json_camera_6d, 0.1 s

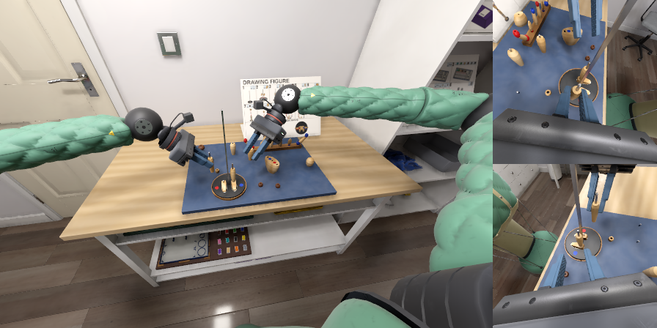R 16 -35 570, -56 82 13, -63 -52 58, 35. L -124 -7 565, 70 46 55, 16 64 -75, 17. Camera 488, 0 -76 -65
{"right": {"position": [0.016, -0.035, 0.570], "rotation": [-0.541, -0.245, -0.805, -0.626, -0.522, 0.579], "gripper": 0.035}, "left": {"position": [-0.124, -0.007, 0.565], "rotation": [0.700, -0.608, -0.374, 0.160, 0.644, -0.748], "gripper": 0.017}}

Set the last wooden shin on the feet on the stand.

{"right": {"position": [0.016, -0.036, 0.571], "rotation": [-0.541, -0.245, -0.805, -0.626, -0.522, 0.579], "gripper": 0.035}, "left": {"position": [-0.100, 0.010, 0.561], "rotation": [0.699, -0.609, -0.375, 0.157, 0.642, -0.751], "gripper": 0.000}}
